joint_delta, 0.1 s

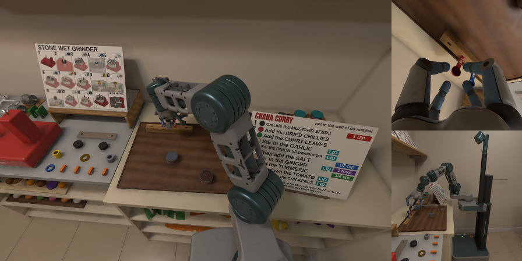R joints -10 -43 25 95 27 37 -59, 618 334 990, 47 2 -88, -2 100 1, 47, tips 0 -33 157, 33 0 157, 0 33 158, -34 0 157. Torso joints 596. Base. Head 5 48. Camera 19 170 1567, 67 6 -74, 9 -100 0

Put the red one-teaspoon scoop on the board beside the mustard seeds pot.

R502506525497491476514493t500503500i496500500m500496500r504500500 B500500500 E499500
